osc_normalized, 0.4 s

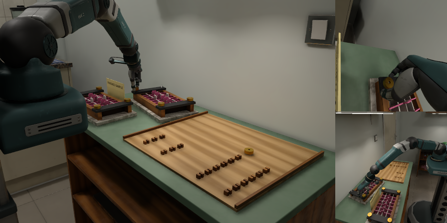R 648 473 901, 0 0 -100, 79 61 0, 22, tips 15 21 124, 15 72 125, 6 44 74. Base. Camera -124 -663 1254, 61 72 -33, 76 -65 -1

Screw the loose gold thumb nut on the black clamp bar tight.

[-0.015, -0.007, 0.001, 0.000, 0.000, 0.000, 0.55, 0.000, 0.000, 0.000, 0.000, 0.000, 0.000, 0.000, 0.000, 0.000, 0.000, 0.000, 0.000]
